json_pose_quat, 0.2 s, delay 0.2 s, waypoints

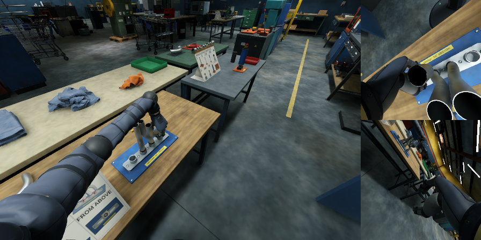R 259 -620 993, 53 9 -84, 44 82 36, 44, tips 15 17 124, 24 77 126, 6 76 125, -10 41 66, -21 39 59. L 626 250 877, 18 42 -89, 34 82 45, 24, tips 14 -29 124, 23 -67 125, 6 -68 125, -10 -43 56, -22 -42 50. Base. Head 10 42. Camera 132 14 1449, 73 13 -67, 17 -99 0
{"right": {"position": [0.259, -0.620, 0.993], "rotation": [0.251, 0.271, 0.921, 0.123], "gripper": 0.044, "thumb": [0.015, 0.017, 0.124], "index": [0.024, 0.077, 0.126], "middle": [0.006, 0.076, 0.125], "ring": [-0.010, 0.041, 0.066], "little": [-0.021, 0.039, 0.059]}, "left": {"position": [0.626, 0.250, 0.877], "rotation": [0.047, 0.190, 0.954, 0.228], "gripper": 0.024, "thumb": [0.014, -0.029, 0.124], "index": [0.023, -0.067, 0.125], "middle": [0.006, -0.068, 0.125], "ring": [-0.010, -0.043, 0.056], "little": [-0.022, -0.042, 0.050]}, "base": [0.000, 0.000, 0.000], "head": [0.172, 0.733]}

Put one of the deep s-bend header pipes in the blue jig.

{"right": {"position": [0.259, -0.620, 0.992], "gripper": 0.045, "index": [0.023, 0.077, 0.126]}, "left": {"position": [0.629, 0.255, 0.877], "rotation": [0.058, 0.244, 0.941, 0.229], "gripper": 0.009, "thumb": [0.017, -0.066, 0.106], "index": [0.021, -0.046, 0.117], "middle": [0.005, -0.048, 0.116], "ring": [-0.010, -0.042, 0.056]}, "base": [0.000, 0.000, -0.001], "head": [0.169, 0.733]}
